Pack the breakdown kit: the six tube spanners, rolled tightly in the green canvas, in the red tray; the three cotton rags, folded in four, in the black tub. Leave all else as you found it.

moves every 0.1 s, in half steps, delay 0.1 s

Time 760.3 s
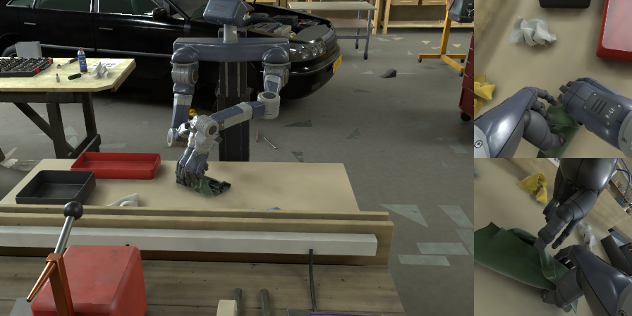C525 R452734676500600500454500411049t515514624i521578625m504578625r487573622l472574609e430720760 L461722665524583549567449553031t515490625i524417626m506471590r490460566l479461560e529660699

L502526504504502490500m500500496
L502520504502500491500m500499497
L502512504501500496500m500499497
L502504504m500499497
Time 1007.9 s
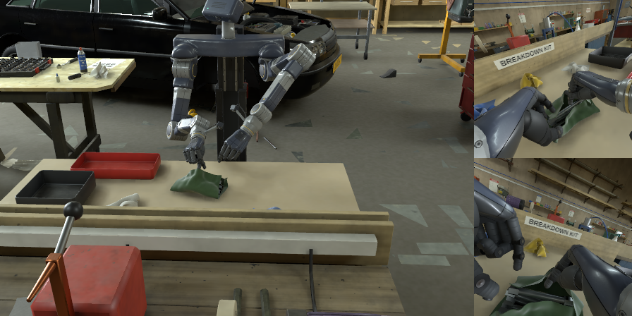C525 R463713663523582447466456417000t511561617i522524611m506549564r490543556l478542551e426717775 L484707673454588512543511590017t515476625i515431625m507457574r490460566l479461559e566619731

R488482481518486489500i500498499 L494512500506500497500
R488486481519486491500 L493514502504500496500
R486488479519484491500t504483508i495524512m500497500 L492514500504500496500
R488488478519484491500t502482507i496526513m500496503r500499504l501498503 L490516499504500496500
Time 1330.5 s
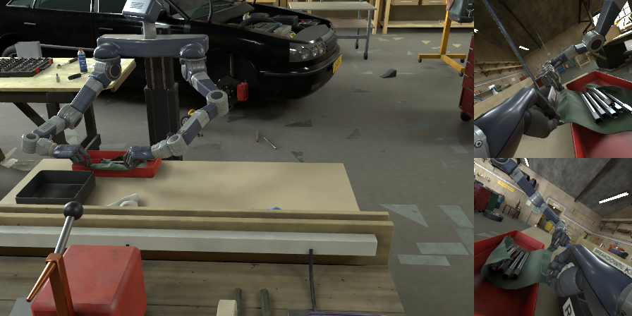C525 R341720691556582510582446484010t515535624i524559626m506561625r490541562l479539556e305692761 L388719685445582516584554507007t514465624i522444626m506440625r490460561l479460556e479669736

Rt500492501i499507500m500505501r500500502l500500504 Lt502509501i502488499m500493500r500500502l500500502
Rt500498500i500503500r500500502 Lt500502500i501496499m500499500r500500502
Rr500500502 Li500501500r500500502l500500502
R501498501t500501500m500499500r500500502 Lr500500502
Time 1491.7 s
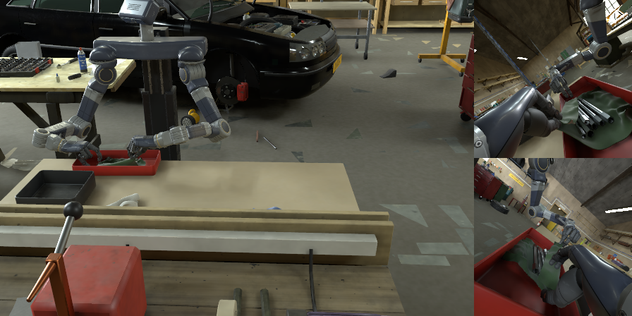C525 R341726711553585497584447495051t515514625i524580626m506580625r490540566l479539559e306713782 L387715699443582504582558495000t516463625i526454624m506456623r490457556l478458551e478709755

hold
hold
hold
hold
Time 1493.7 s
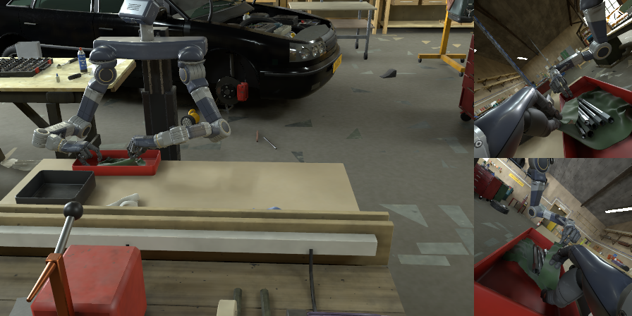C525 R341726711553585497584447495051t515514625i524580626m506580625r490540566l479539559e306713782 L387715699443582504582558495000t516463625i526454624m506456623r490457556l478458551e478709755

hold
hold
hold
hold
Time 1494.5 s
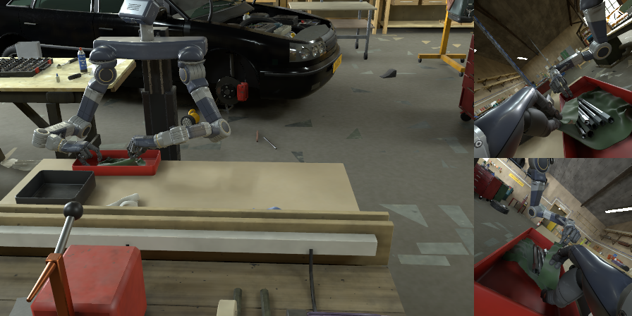C525 R341726711553585497584447495051t515514625i524580626m506580625r490540566l479539559e306713782 L387715699443582504582558495000t516463625i526454624m506456623r490457556l478458551e478709755

R502496504500502500500 L501498499497498500500
R505492507500506500500 L500500494493496499500
R508488512499508501500 L500500492490494499500
R508486515499510501500 L500500489490494499500
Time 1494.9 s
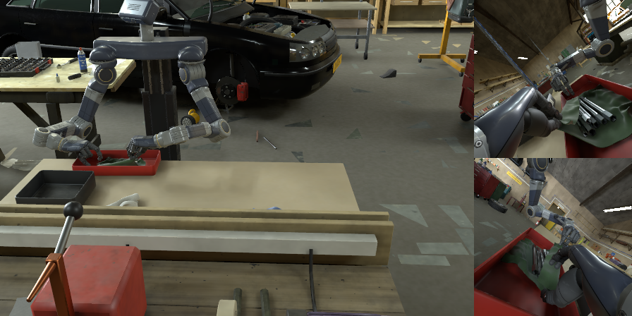C525 R342725712553585495584447492051t515514625i524580626m506580625r490540566l479539559e308714785 L387715698443582499582557495000t516463625i526454624m506456623r490457556l478458551e478710755

R508486515500512500500 L499502486490494502500
R509486514500514500500 L498504485490492502500
R509486514500516500500 L498506485490492499500
R506486514500516500500 L498506487490494499500
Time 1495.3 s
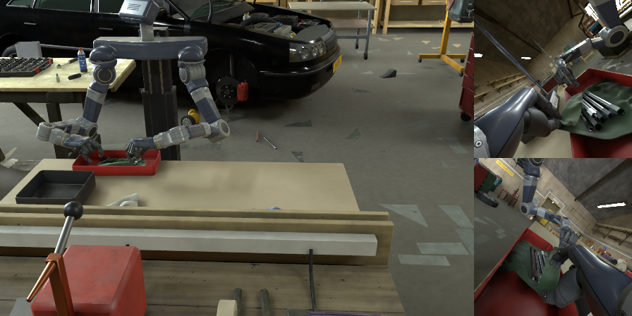C525 R344722714552585489583447483051t515514625i524580626m506580625r490540566l479539559e314717790 L387716694443582490582557495000t516463625i526454624m506456623r490457556l478458551e477711756

R506488514500514500500 L498506487492494500500
R506490511500514500500 L498504487493494502500
R505492510500512500500 L500504492494496500500
R505494507 L500502494494498500500
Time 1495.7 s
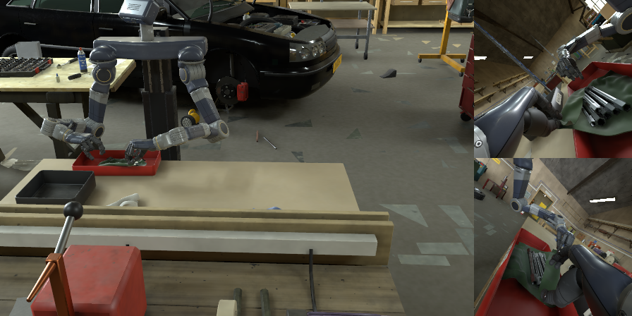C525 R345720716550585484581447474051t515514625i524580626m506580625r490540566l479539559e321720793 L386717691443581484582557496000t516463625i526454624m506456623r490457556l478458551e476711757

R502496504500502500500
hold
L501500501
hold
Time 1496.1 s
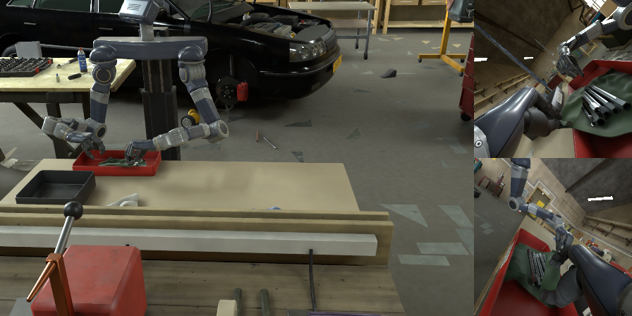C525 R345720717550585483581447473051t515514625i524580626m506580625r490540566l479539559e321720794 L386718690443580482582557495000t516463625i526454624m506456623r490457556l478458551e476712757

hold
hold
hold
hold
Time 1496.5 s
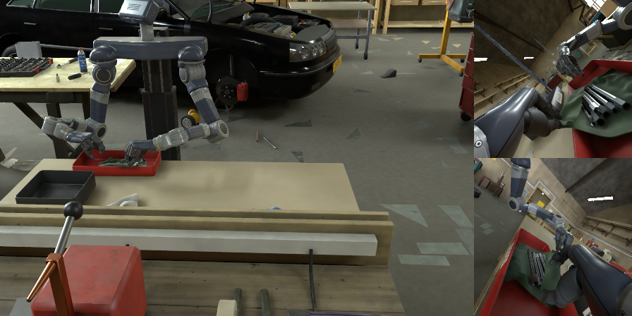C525 R345720717550585483581447473051t515514625i524580626m506580625r490540566l479539559e321720794 L386718690443580482582557495000t516463625i526454624m506456623r490457556l478458551e476712757

hold
hold
hold
hold
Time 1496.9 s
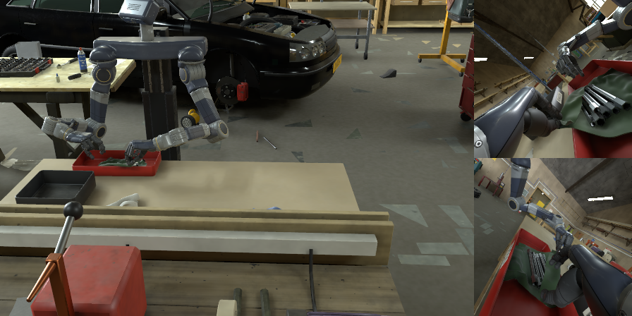C525 R345720717550585483581447473051t515514625i524580626m506580625r490540566l479539559e321720794 L386718690443580482582557495000t516463625i526454624m506456623r490457556l478458551e476712757

hold
R500498494500496500500t500504500i500496500m500496500
R495496487500492500500t500505500i500495500m500495500
R491494481500488500500m500495500
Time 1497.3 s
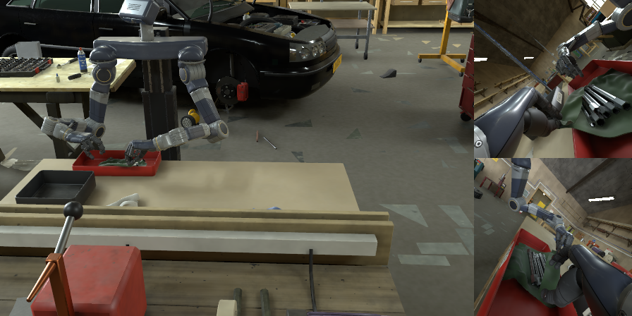C525 R344719715551585485581447476045t515517625i524577626m506577625r490540566l479539559e318719792 L386718690443580482582557495000t516463625i526454624m506456623r490457556l478458551e476712757

R491494475500486500500t500506499i500497500r500500499e445476471
R492494473499486499500t500501500i500499500m501500500r499500500e446474467
R491494475499484499500m501500500r499500500
R491494475501484499500m500500501r500500501
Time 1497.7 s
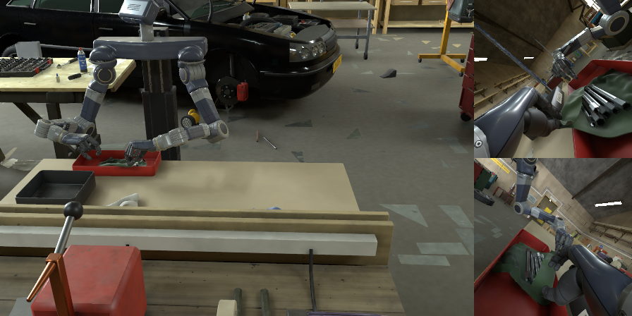C525 R342718710553585491583447485040t515520625i524574626m507575625r490540566l479539559e307714785 L386718690443580482582557495000t516463625i526454624m506456623r490457556l478458551e476712757

R489492474500484500500m499500500
R491492475499486499500
R491494475499486499500
R492496476500486500500
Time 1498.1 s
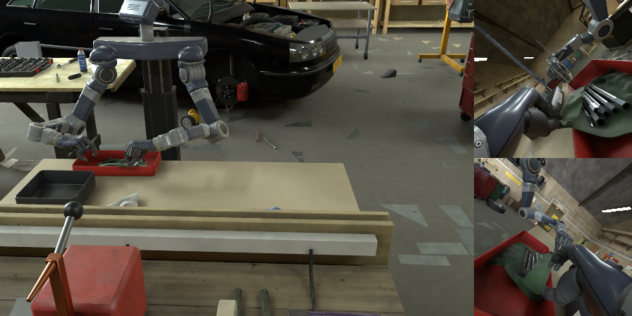C525 R339717704554584497584446495040t515519625i524574626m506575625r490540567l479539559e300707775 L386718690443580482582557495000t516463625i526454624m506456623r490457556l478458551e476712757

R492494479500486500500
R494494483500490500500
R498496490500494500500
R500498497
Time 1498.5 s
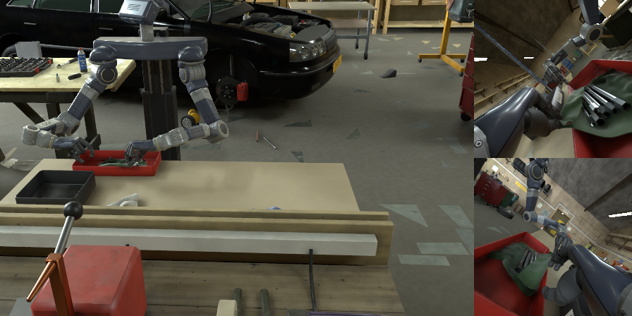C525 R338716700554584502584446502040t515519625i524574626m506575625r490540567l479539559e298703768 L386718690443580482582557495000t516463625i526454624m506456623r490457556l478458551e476712757

hold
hold
hold
hold
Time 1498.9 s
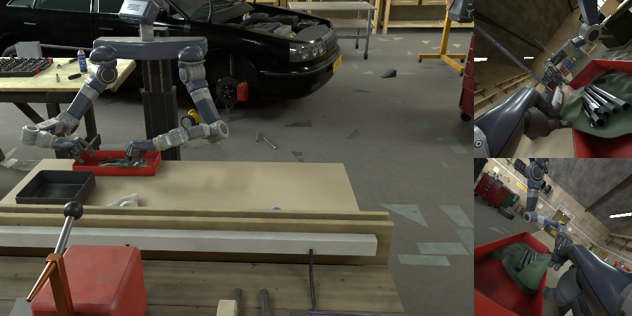C525 R338716700554584502584446502040t515519625i524574626m506575625r490540567l479539559e298703768 L386718690443580482582557495000t516463625i526454624m506456623r490457556l478458551e476712757

R501498501
hold
hold
hold
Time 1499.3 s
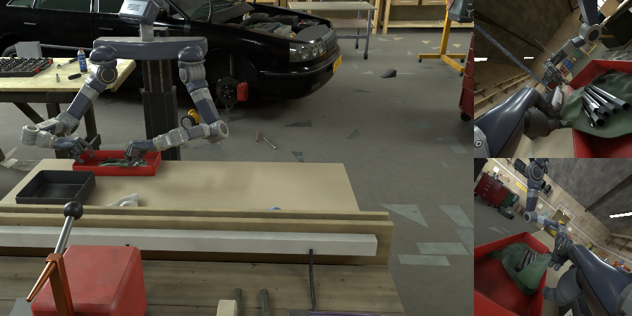C525 R338716700554584502584446502040t515519625i524574626m506575625r490540567l479539559e298703768 L386718690443580482582557495000t516463625i526454624m506456623r490457556l478458551e476712757

R502504504
R502510507499500501500
R503514508499502504500
R503514508
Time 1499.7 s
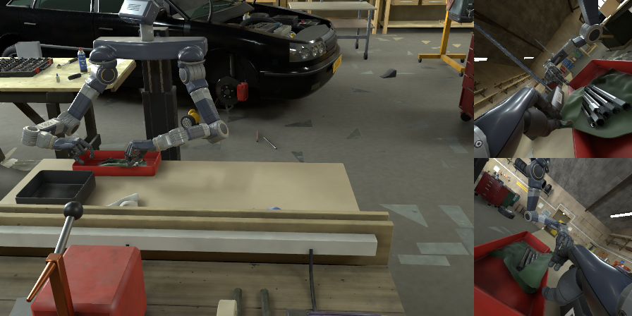C525 R338718700553585501585447501040t515519625i524574626m506575625r490540567l479539559e299704769 L386718690443580482582557495000t516463625i526454624m506456623r490457556l478458551e476712757

R505516510500502503500
R503518511500502503500
R502516510500502503500
R503514508499502504500
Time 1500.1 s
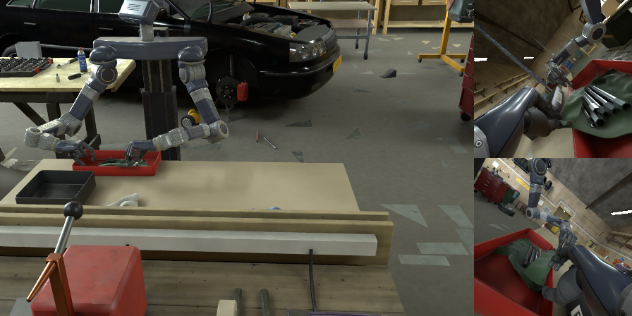C525 R338722702551586500586449500040t515519625i524574626m506575625r490540567l479539559e300706772 L386718690443580482582557495000t516463625i526454624m506456623r490457556l478458551e476712757

R503510506
R502506504
hold
hold
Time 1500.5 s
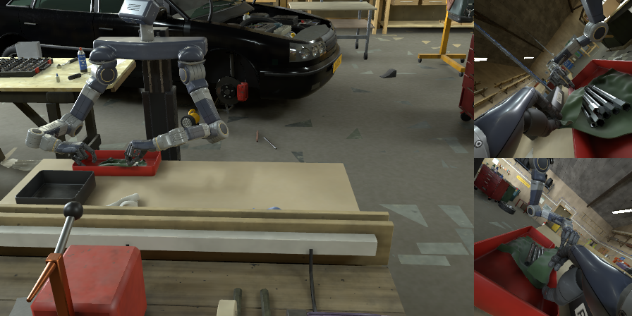C525 R339724703550586499586450500040t515519625i524574626m506575625r490540567l479539559e300707773 L386718690443580482582557495000t516463625i526454624m506456623r490457556l478458551e476712757

hold
hold
hold
hold
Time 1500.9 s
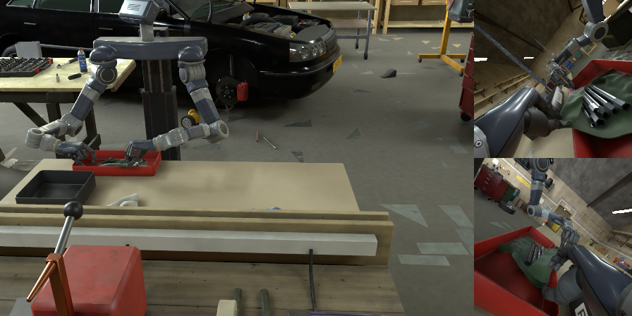C525 R339724703550586500586450500040t515519625i524574626m506575625r490540567l479539559e300707773 L386718690443580482582557495000t516462625i526454624m506456623r490457556l478458551e476712757

hold
hold
hold
hold
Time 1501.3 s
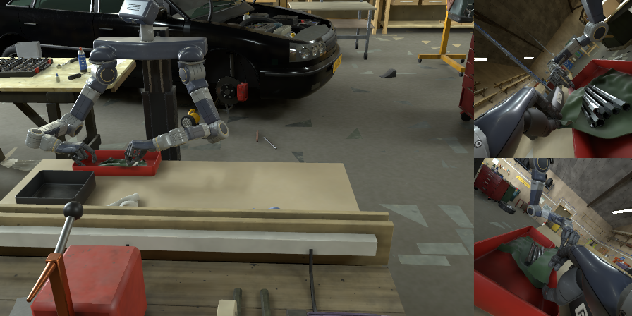C525 R339724703550586500586450500040t515519625i524574626m506575625r490540567l479539559e300707773 L386718690443580482582557495000t516462625i526454624m506456623r490457556l478458551e476712757

hold
hold
hold
hold
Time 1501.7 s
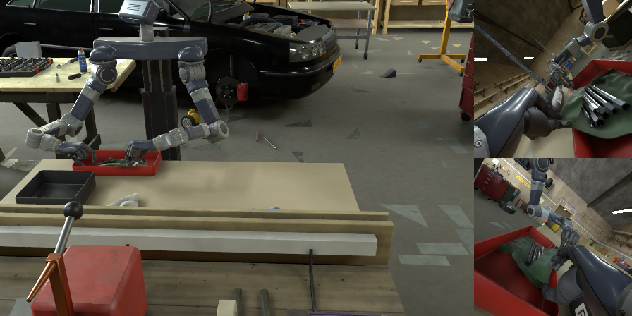C525 R339724703550586500586450500040t515519625i524574626m506575625r490540567l479539559e300707773 L386718690443580482582557495000t516462625i526454624m506456623r490457556l478458551e476712757

hold
hold
hold
hold
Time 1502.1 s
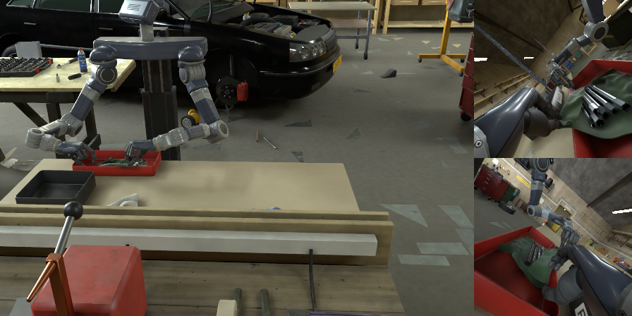C525 R339724703550586500586450500040t515519625i524574626m506575625r490540567l479539559e300707773 L386718690443580482582557495000t516462625i526454624m506456623r490457556l478458551e476712757

hold
hold
hold
hold
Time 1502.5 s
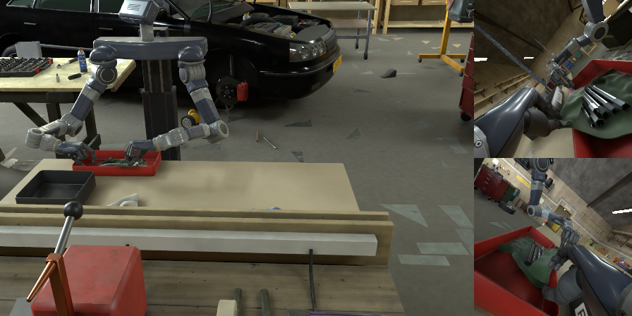C525 R339724703550586500586450500040t515519625i524574626m506575625r490540567l479539559e300707773 L386718690443580482582557495000t516462625i526454624m506456623r490457556l478458551e476712757

hold
hold
hold
hold
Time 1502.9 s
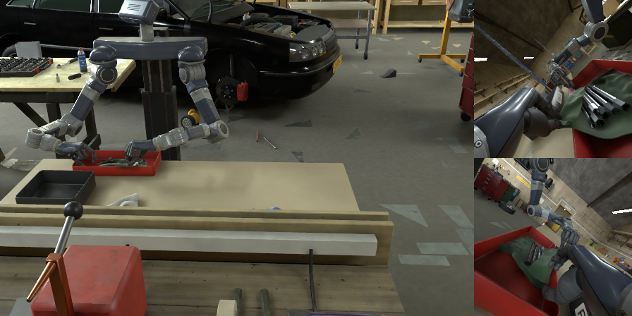C525 R339724703550586500586450500040t515519625i524574626m506575625r490540567l479539559e300707773 L386718690443580482582557495000t516462625i526454624m506456623r490457556l478458551e476712757

hold
hold
hold
hold
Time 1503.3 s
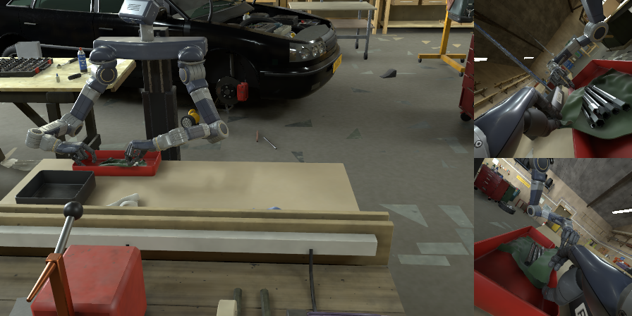C525 R339724703550586500586450500040t515519625i524574626m506575625r490540567l479539559e300707773 L386718690443580482582557495000t516462625i526454624m506456623r490457556l478458551e476712757

hold
hold
hold
hold
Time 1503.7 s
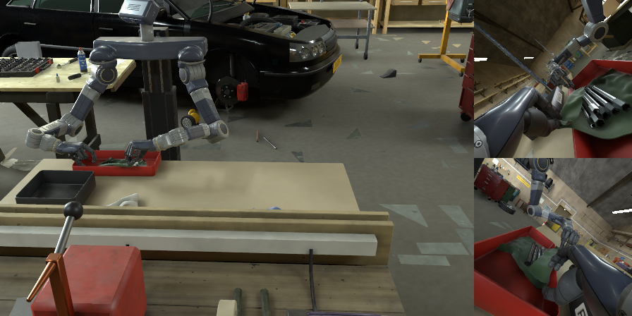C525 R339724703550586500586450500040t515519625i524574626m506575625r490540567l479539559e300707773 L386718690443580482582557495000t516462625i526454624m506456623r490457556l478458551e476712757

hold
hold
hold
hold
